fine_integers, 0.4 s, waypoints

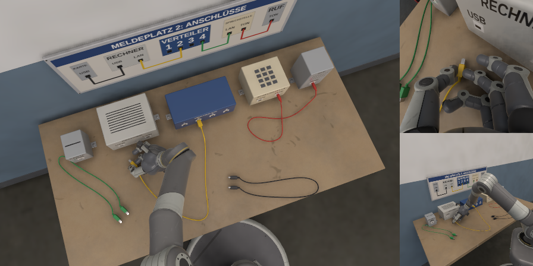R 691 -95 836, 54 40 -74, 20 -91 -35, 6, tips 0 -28 181, 30 28 177, 0 2 171, -30 -25 119. Base. Camera 393 -121 2025, 15 -19 -97, -75 -66 1
69086,-9527,83578,-25990,-1216,-8336,611,0,-2767,18095,3034,2798,17719,0,174,17095,-3035,-2507,11949,0,0,0

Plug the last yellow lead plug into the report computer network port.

68300,-9173,87460,-26029,-1228,-8326,0,0,-1548,17816,3034,2832,17722,0,-997,16497,-3034,-2476,12002,1,1,1
